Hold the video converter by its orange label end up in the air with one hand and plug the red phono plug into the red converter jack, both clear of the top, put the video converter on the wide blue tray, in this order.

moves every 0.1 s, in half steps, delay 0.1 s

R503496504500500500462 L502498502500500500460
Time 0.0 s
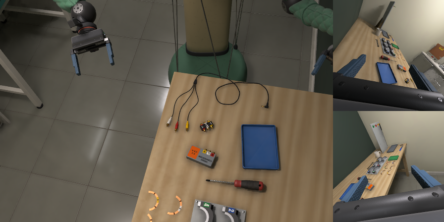C560 R418734422522523405403512481110e331706574 L610754406443519420420466549110e623807557

R511494496496496499500 L488502502502500498460
R523488481489490496500 L466510502505498495460
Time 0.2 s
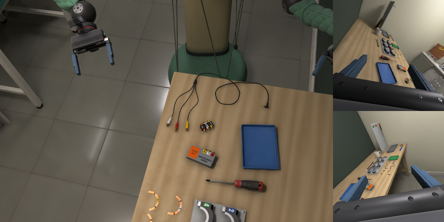C560 R418734422522523405403512481110e331706574 L610754406443519420420466549104e623807557

R550484460480478493500 L433520502511496492460
R579478441472462489500 L405528501514496487460e455510488
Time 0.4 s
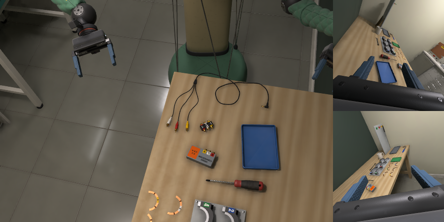C560 R421733419527518405404512475110e332709573 L605755406444522420419467548070e622807557

R602486434472452491500 L390532500516496485460e444512482
R617498438475446497500 L384534501516496485475e439510481
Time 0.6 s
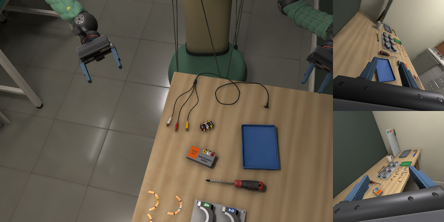C560 R430731412541507409409513460089e335720568 L594759406447529421416469545042e618809557

R615510450482450501500 L397530503516496485500e443508480
R603522465491458506500e532510398 L413526504514498487500e447506479
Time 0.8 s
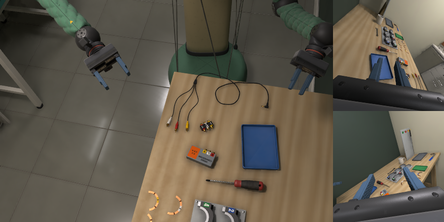C560 R442732405558500418419509443072e340728559 L582763405450537422414471542028e612810555

R589528473496464511500e528496407 L423520504512498490500
R583538476501468516500e528490409 L423522504510498490500
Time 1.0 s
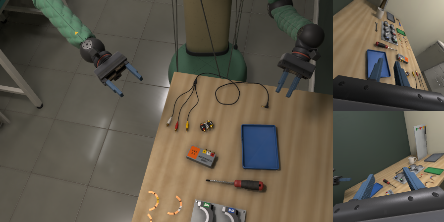C560 R452735401568499427427506432072e343730549 L573765405452543423412473539028e606811554

R587550474506468519500e533488402 L414526506512496488500
R586560472510468523500e540490399 L409530503514496487500
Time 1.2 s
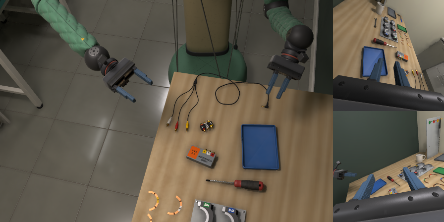C560 R461740399576504436436502424072e346729540 L565768406455547424411475537028e601811553

R586572468514470530500e547488394 L405532501514498487500
R587580466517472536500e555484388 L401534502516498487500e444498472
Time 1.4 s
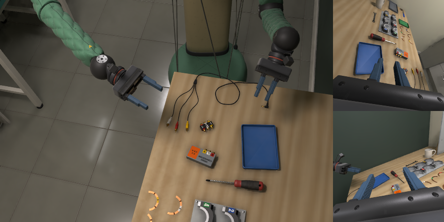C560 R469747395583513445445500417072e350728530 L555772406459553426409477535028e595811551

R566566473516480532500e548484408 L421526504512498488500e508492464
R543544482513490524500e537490436 L448516504509498492500e594480448
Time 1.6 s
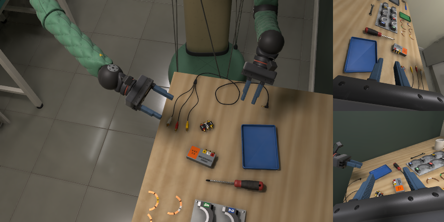C560 R476754392585523453451499413072e355727519 L546775405461558428408479533028e589811549

R534534488510492523500e533496449 L460512505507498495500e647464428
R534532488510494521500 L464514505505500495500e647452416
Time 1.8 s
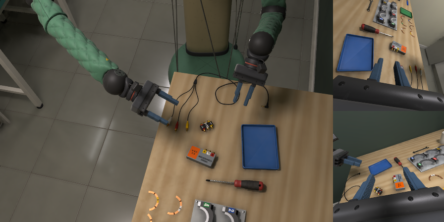C560 R482761389584534458456499410072e358725513 L539777405465562430407482531028e597810545

R532536484512494520500 L460514503505500495500e631440407
R534550475515494528500e551490434 L445520502509500494500e615422387
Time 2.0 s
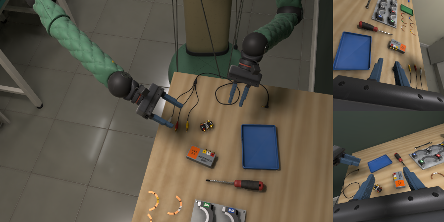C560 R485764388582542462458499409072e361723508 L535779406466564431406484530028e613805537

R539562466519496539500e568496418 L431528503513498492500e592410369
R542570462523500549500e582480403 L425534502512498490500e548416373
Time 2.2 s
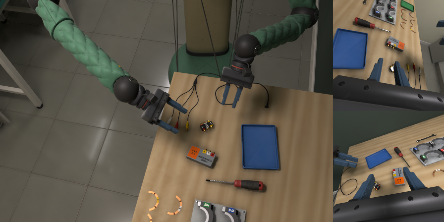C560 R489770385578553467460500408072e365721502 L528782406469567433405485529028e625798527

R539570456527506556500 L415538504514498489500e501432384
R534566453525510558500 L414534506514500489500e464450403
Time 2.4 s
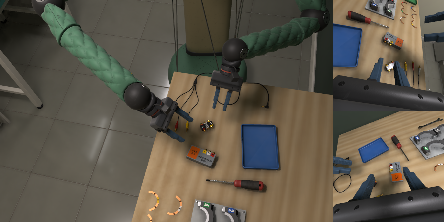C560 R493779380567569472460502408072e373720493 L519786406473571435404488527028e631789514

R526572467516508544500 L430526507513500492500e455470431
R518574487508504523500 L458514506509500494500e462486460
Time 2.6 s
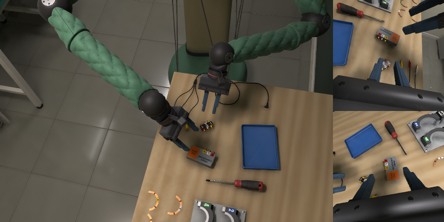C560 R497786374551583476456501410072e383713481 L510790406476576439404491526028e628784504

R508562501 L479504506e478494478
R506534501
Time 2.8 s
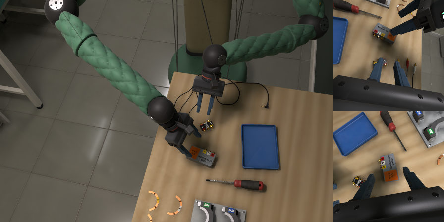C560 R498795373546586478456501410072e389714477 L506792406478578441404492526028e625783500

R503516504
hold
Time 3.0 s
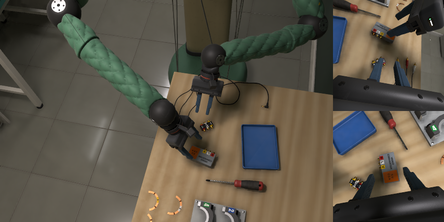C560 R498798373546586478456501410072e391716476 L506792406478578441404492526028e624782499

hold
hold
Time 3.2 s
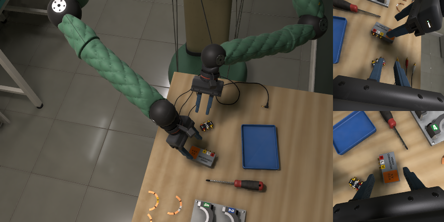C560 R498798373546586478456501410072e391716476 L506792406478578441404492526028e624782499

hold
L502496502
R503494504 L503494504
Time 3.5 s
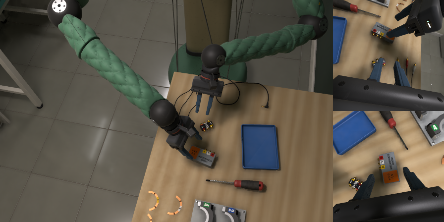C560 R498798373546586478456501410072e391716476 L506792406478578441404492526028e624782499

hold
R503494504
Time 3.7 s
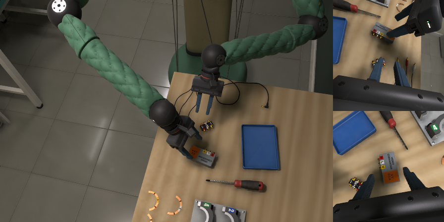C560 R498798373546586478456501410072e391716476 L506791406478578441404492526028e624782499

hold
hold
R504518501500500502500
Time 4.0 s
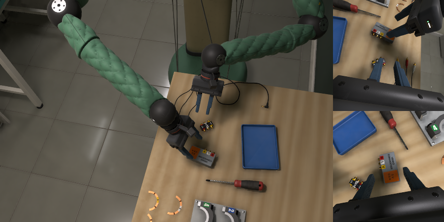C560 R498798374546586478456500410072e391716476 L506791406478578441404492526028e624782499

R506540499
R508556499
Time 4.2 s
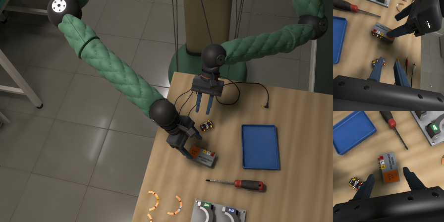C560 R498799373545586478456500410072e391717476 L506791406478578441404492526028e624782499

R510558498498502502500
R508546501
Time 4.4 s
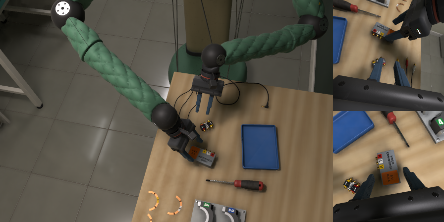C560 R499805373545587478456501410072e394720476 L506791406478578441404492526028e624782499

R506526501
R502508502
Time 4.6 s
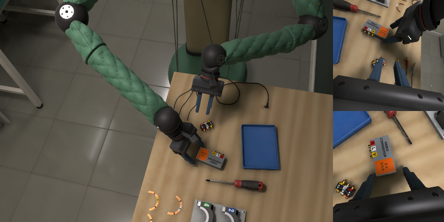C560 R500811373544587478455500411072e396723476 L506792406478578441404492526028e624782499

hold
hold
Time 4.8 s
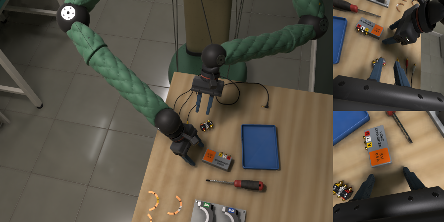C560 R500813373544587477455500411072e396723476 L506791406478578441404492526028e624782499

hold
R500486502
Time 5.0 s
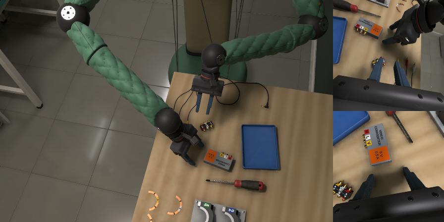C560 R500813373544587477455499411072e396723476 L506791406478578441404492526028e624782499

R499474504
R495458505
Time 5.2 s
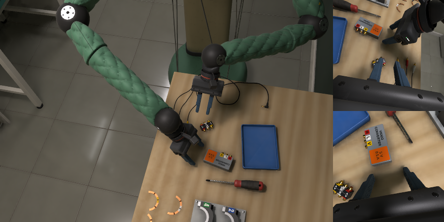C560 R500811373544587477455499411072e396723476 L506791406478578441404492526028e624782499

R493454505
R495458505
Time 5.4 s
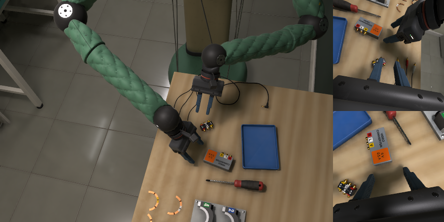C560 R499807373544587477455499411072e394721476 L506791406478578441404492526028e624782499

R499474504
R500486502
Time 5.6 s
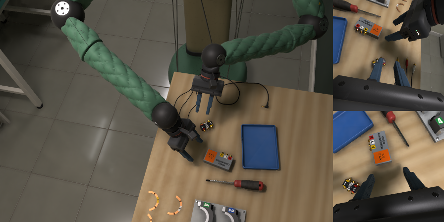C560 R498804373544587477455499411072e393719476 L506791406478578441404492526028e624782499

hold
L502496502
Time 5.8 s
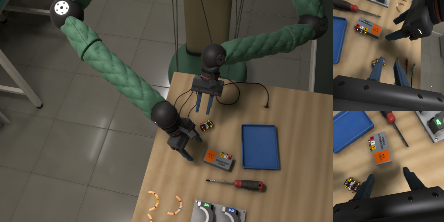C560 R498803373544587477455499411072e392718476 L506791406478578441404492526028e624782499

hold
R507496503
R522496498500498500500
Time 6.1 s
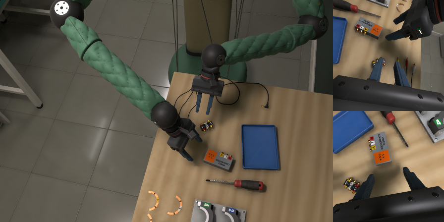C560 R498803373544587477455500411072e392718476 L506791406478578441404492526028e624782499

R543498492
R568504483500496498500e569514465
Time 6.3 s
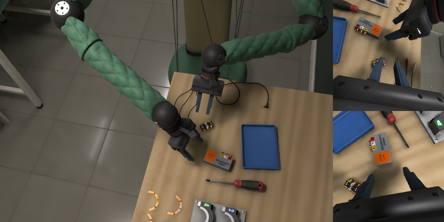C560 R500803373544587478455500411072e393719476 L506791406478578441404492526028e624782499

R580510479e582518460
R564526484500498500500
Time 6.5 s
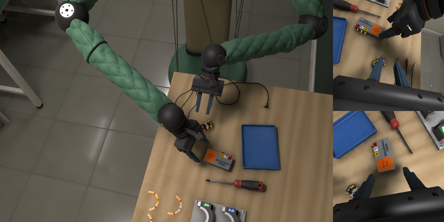C560 R506804371545587478456500410072e399719473 L506791406478578441404492526028e624782499

R539544493
R514542499
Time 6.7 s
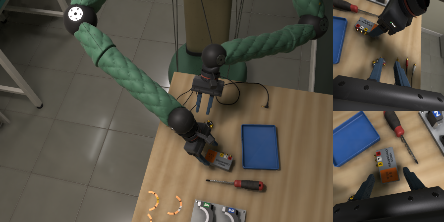C560 R514806369545587479457500410072e405721470 L506791406478578441404492526028e624782499

R504524501
R500508500 L498496502
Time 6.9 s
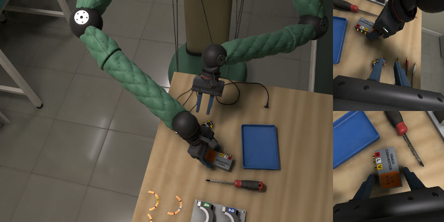C560 R516812369545587479457501410072e408724469 L507791406477578441404492526028e624782499

R500500502
hold
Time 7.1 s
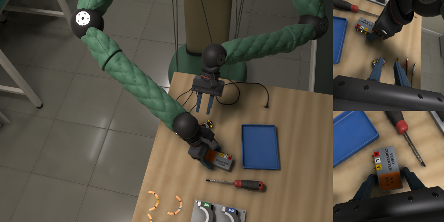C560 R516813368545587479457500410072e409725469 L506791406478578441404492526028e624782499

hold
hold
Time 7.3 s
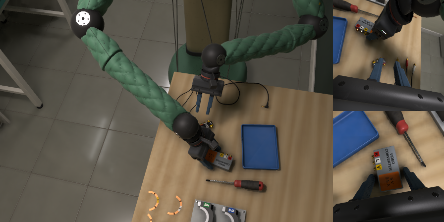C560 R516813368545587479457500410072e409725469 L506791406478578441404492526028e624782499

L500498502
hold
R498496502
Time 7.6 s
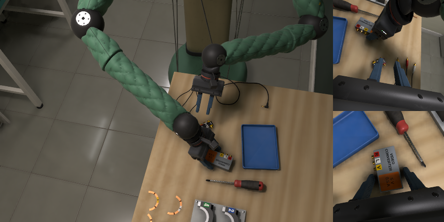C560 R516813368545587479457500410072e409725469 L506791406478578441404492526028e624782499

hold
hold
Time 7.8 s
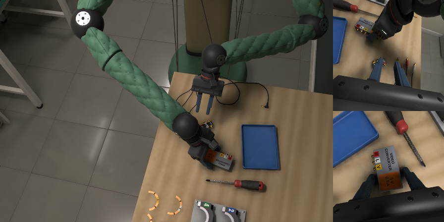C560 R516813368545587479457500410072e409725469 L506791406478578441404492526028e624782499

hold
R500496502500500500460
R500496502500500500460
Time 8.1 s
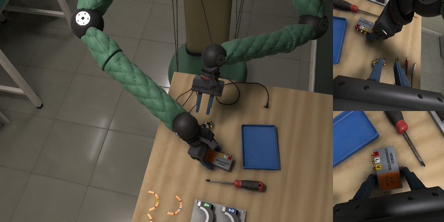C560 R516813368545587479457500410072e409725469 L506791406478578441404492526028e624782499

R500498502500500500460
R500498502500500500460
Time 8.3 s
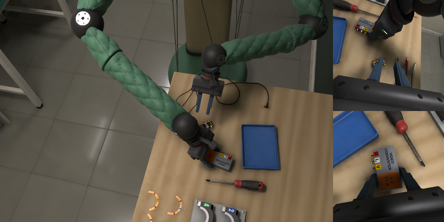C560 R515813368545587479457500410052e409725469 L506791406478578441404492526028e624782499

R501498504500500500490
R501498504500500500490
R500498502500500500490
hold
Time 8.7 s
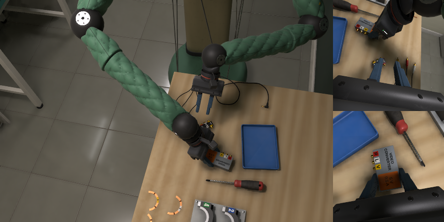C560 R515813368545587479457500410052e409725469 L506791406478578441404492526028e624782499

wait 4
R501472504500496500500 L484504503502498498500
R501442506500488500500 L464512503505498495500e459496475
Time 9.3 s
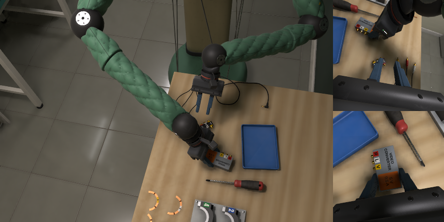C560 R515813368546587479457500410052e409725469 L506791406478578441404492526028e624782499

R498410513498466500500 L438522503509498492500e441486456
R496400521498446500500 L423530504510498490500e439462432
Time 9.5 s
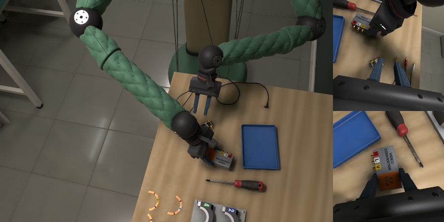C560 R515808368546587481461500408052e407723469 L503793406479579443403493525028e620782497

R495406525500432500500 L415532504512498488500e438444416
R495428525502432500500 L427528501512498490500e442438419
